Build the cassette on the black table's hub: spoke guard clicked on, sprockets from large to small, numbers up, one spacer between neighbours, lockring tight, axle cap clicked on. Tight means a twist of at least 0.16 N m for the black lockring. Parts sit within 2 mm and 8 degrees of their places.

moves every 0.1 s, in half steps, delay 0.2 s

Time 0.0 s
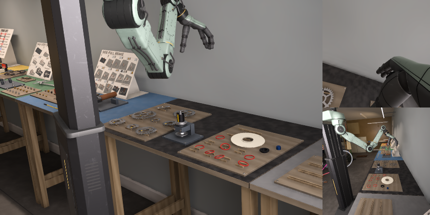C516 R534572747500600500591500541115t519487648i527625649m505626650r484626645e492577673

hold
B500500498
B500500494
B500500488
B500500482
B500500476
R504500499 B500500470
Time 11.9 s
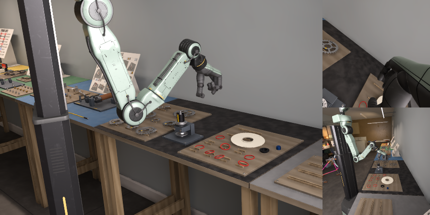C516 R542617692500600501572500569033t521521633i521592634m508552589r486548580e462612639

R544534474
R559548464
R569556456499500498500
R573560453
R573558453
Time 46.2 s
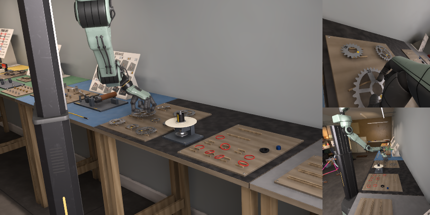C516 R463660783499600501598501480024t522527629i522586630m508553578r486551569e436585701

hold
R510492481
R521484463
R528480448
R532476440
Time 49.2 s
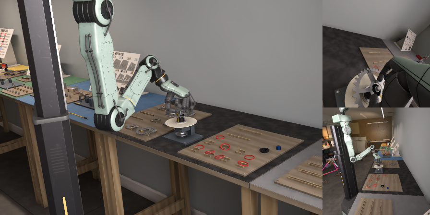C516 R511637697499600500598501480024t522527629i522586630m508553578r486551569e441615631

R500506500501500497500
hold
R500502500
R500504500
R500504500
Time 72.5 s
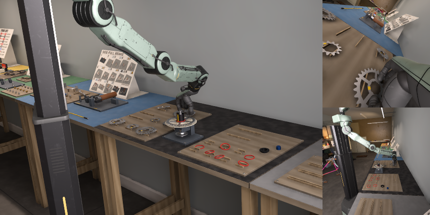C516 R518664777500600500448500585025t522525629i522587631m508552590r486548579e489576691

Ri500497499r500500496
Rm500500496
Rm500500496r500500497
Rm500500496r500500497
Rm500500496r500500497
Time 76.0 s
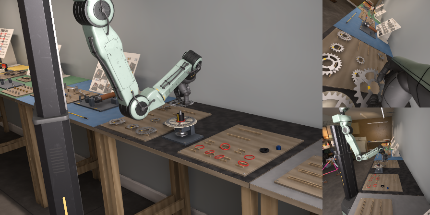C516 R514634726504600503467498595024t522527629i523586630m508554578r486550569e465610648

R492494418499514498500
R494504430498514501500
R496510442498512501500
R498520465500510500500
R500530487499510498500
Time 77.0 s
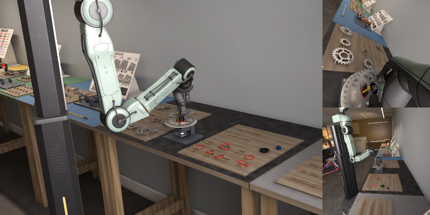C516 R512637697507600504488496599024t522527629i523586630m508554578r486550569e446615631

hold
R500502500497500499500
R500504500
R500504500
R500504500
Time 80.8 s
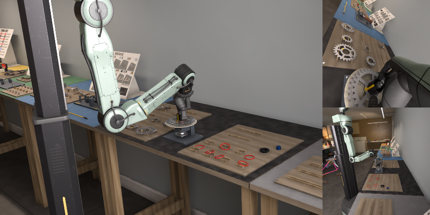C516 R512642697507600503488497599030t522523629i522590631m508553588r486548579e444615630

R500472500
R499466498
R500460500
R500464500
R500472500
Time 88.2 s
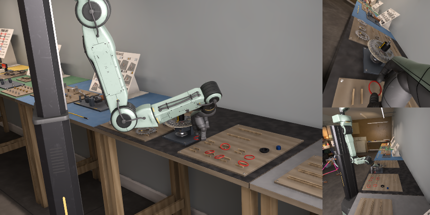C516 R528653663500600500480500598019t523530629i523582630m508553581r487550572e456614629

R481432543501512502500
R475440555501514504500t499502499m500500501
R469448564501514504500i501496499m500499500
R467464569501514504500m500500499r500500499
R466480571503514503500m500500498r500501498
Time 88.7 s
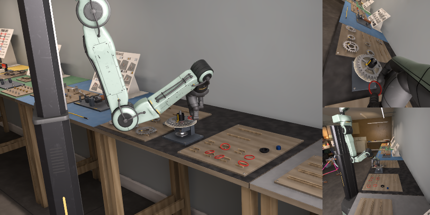C516 R523634674498600500491499600019t522530629i523582630m508553582r487550572e456614630

R466494571503514503500t499503499i500495498m500501498
R468500566503514503500m500501498r500501498
R474506554503514501500
R480514541501512502500
R489524523501510502500
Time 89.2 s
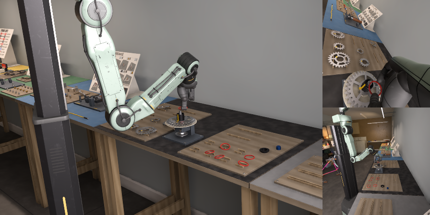C516 R514630693496600501505499600019t522530629i523582630m508554579r487551570e451614633

R498530507503508501500
R500526500t500502499i501496499
R499516498t500501499i501497499m500499501r500499501
Rm500499502r500499502
R500502500m500499502r500499503
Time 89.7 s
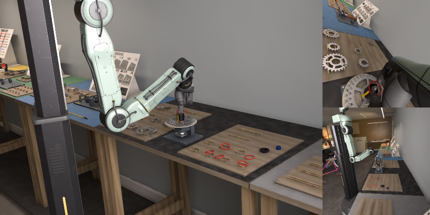C516 R512636697495600502512498599019t522530629i523582631m508554579r487551569e446615631

Rm500500502
hold
hold
R499502498501502497500
R497506499501502496500
hold
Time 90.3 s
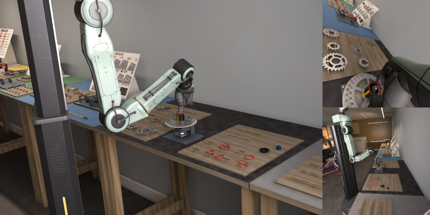C516 R512637697495600503512498599019t522530629i523582631m508553581r487550572e445615631

R500502500499500498500
R501504502
R501506502
R500504500
hold
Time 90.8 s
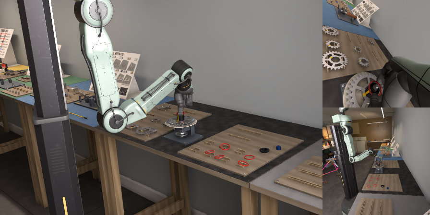C516 R512638697497600502513498599019t522530629i523582631m508553581r487550572e444615630

R500502500
R500502500
hold
hold
R500512500
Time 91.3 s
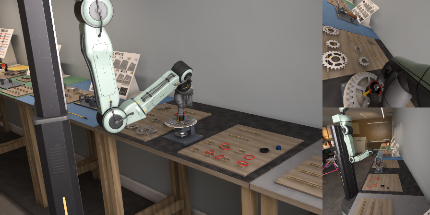C516 R512639697497600502513498599019t522530629i523582631m508553581r487550572e443615630

R500522500
R500520500
R500512500
R500506500
hold
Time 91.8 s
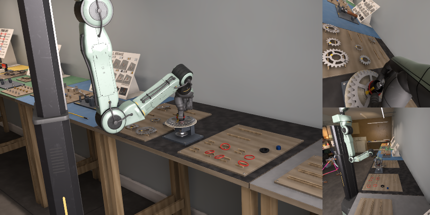C516 R512642697497600502512498599019t522530629i523582631m508553581r487550572e442615629

hold
Rt500501500
Rt500501500i500499500
Rt500499500i500501500
hold
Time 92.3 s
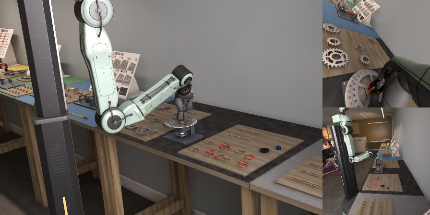C516 R512643697497600503513498599019t522530629i523582631m508553581r487550572e442615629

Rt500498500i500502500
Rt500497500i499504500m500500503r500499502
Rt500497500m500500505r500499505
Rm500500506r500499505
Rr500500504
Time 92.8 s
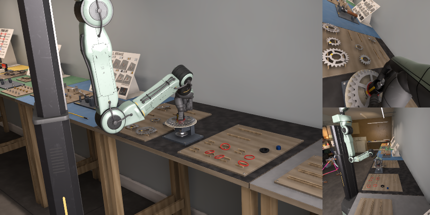C516 R512643697497600503513498599023t522527629i523585631m508553583r487549574e442615629

Rm500500503
R500498500r500500502
R500496500
R500494500
R500488500
R500482500
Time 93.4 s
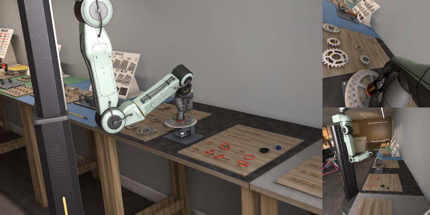C516 R512642697497600503513498599025t522525629i522587631m508553589r487548580e442615629

R500474500
R500468500
R500464500
R500460500
R500468500
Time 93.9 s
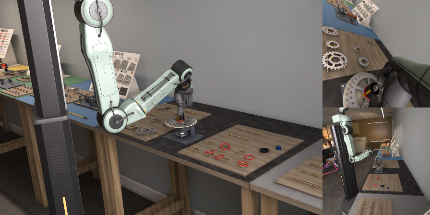C516 R512637697497600503513498599025t522525629i522587631m508553589r487548580e444615630

R500478500
R500490500
hold
R500500500
hold
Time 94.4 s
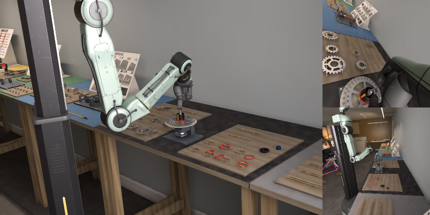C516 R512629697497600503513498599025t522525629i522587631m508553589r487548580e447615632

R496500501t500499500i500502500
R479500512500502500500t500497501i499504501
R457502524500504500500
R434502536500508500500
R420504543500514500500t500499500
R429508540499516498500
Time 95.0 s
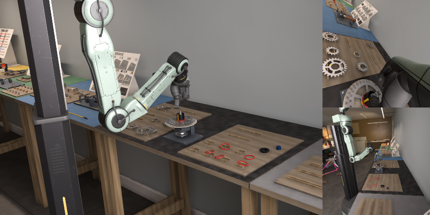C516 R507629700497600502514498599029t522523630i522590631m508553589r487548580e444615631

R443514531499518498500
R443530531500518500500
R436548535500518500500
R434554536500518500500
R436554535500518500500
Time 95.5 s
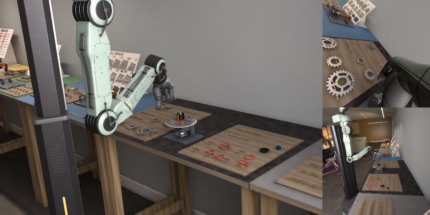C516 R488633710498600501529500596031t522522630i522591632m508553589r487548580e434615622

R445548530502518499500
R454540525501516497500
R466530518500514500500
R479518512500512500500
R489510506502508499500
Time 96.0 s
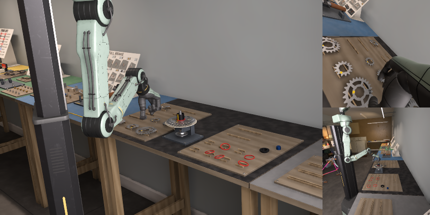C516 R472647719500600500545500589031t522522630i522591632m508553589r487548580e433614613

hold
R500500500
hold
hold
R500514500498500501500
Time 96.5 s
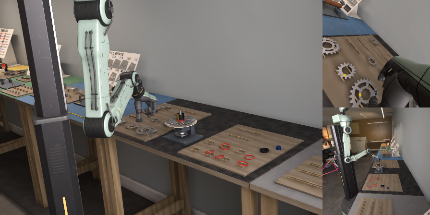C516 R469649720500600501551499586031t522522630i522591632m508553589r487548580e434614612

R500534500
R500544500
R499544498
R500538500
R500532500
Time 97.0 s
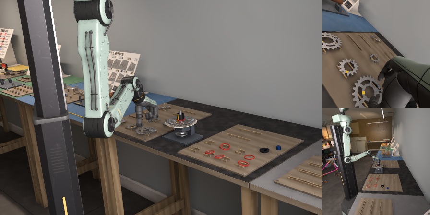C516 R469656720500600500551500586031t522522630i522591632m508553589r487548580e434614611

R500522500
R500514500
R503508501
R506504504
R510504509i500501500
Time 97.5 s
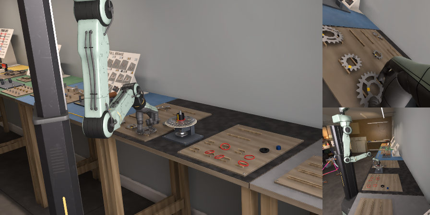C516 R469663721500600500551500586030t522522630i522590631m508553589r487548580e434614610

R512504511
R509506507
R503508503
R500508500498500501500
Ri499503502
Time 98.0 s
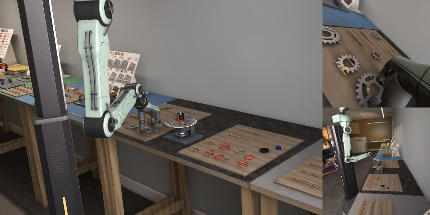C516 R472664723500600500551500586030t522522630i522589630m508553589r487548580e434614612

Ri499503502
Ri499504502
Ri500502501
Ri500497501
Ri500496500
Ri501495500
Ri501496501
Rt500503500i500499500m500500499r500500499
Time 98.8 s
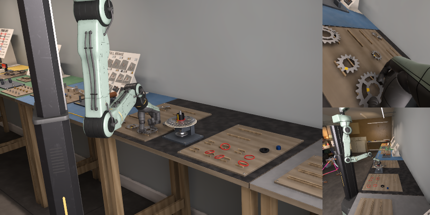C516 R472664723500600500551500586028t522522630i522586630m508553589r487548580e434614612

Rt500504500i500499499m500500496r500500496
hold
Rt501505498i501496499m500500496r500500496
Rm500500496r500500497
Rm500500496r500500497
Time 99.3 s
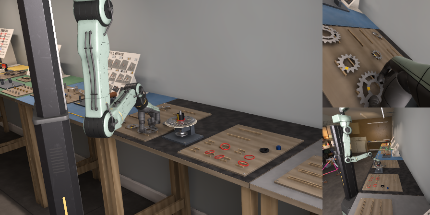C516 R471664722499600499551501586025t522525629i523585630m508553586r487548576e434614613

Rt500503499i500496499m500500496r500500497
hold
Rm500501497r500501498
hold
hold
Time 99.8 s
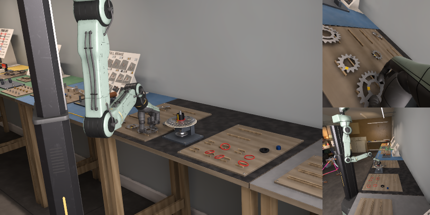C516 R471664722499600500550501586025t522525629i522585630m508553580r487549572e434614613

R502504499r500501498
R502500499
R500494500
R500488500
R499482498t500501499i501497500m500499501r500500501
R500478500m500499502r500500502
R500478500i501497499m500499503r500500503
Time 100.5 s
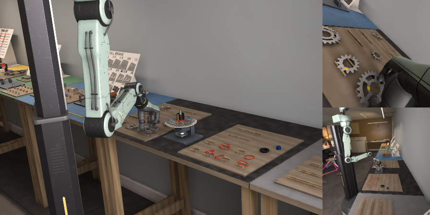C516 R471663722500600499551501586025t522525630i522585630m508554578r487550569e434614613

R500486500
Rt500502499i500496498
R500498500
Rm500500499
Rt500503498i501495498r500500499
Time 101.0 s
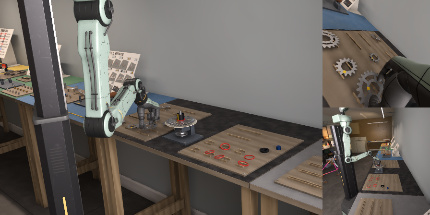C516 R471658722500600500551501586024t522525629i523585631m508553581r487550572e434614613

R507486495500498500500m500501498r500500498
R518468490500496500500m500501498
R531444480500490500500
R544422474500484500500
R553418469500480500500
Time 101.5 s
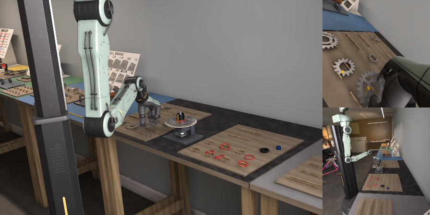C516 R473656722500600500550501587024t522526629i522585631m508553580r487550571e434614613

R558426465499478498500
R559438464499476498500
R559446464499474498500
R564464460499474498500
R572482458497472499500
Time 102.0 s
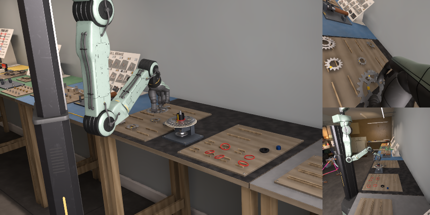C516 R487635713501600501532499595025t522526629i522585631m508554579r487550570e434615621

R570492458497472499500
R566498460499474498500
R556504466499476498500
R546508473497478497500
R528518484497480497500
